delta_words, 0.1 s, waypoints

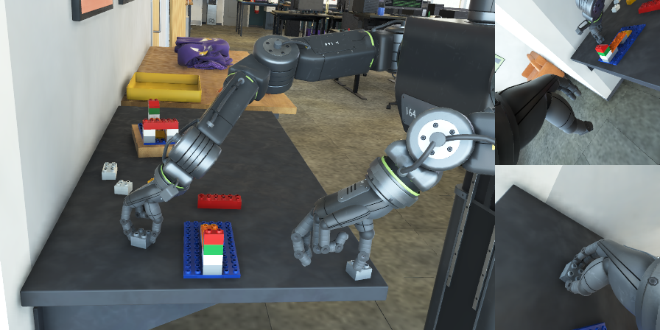R -166 446 800, 0 100 1, -94 0 34, 26, tips 12 18 104, 20 57 106, 5 57 105, -9 34 54, -18 33 49. L 130 318 539, 0 100 0, 98 0 -20, 52, tips 13 -7 104, 20 -72 105, 5 -72 105, -8 -33 56, -18 -33 50. Base. Camera 465, 2 35 94, 100 -7 0

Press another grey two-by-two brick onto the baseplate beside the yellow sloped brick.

R right 20 up 30 away 20 ccw 7 close 15t502518495i498489497m499491497r500500497l501500498 L right 20 down 20 away 50 cw 14 open 1t500501499i500499500m500499500r500499499l500500500 B499501500
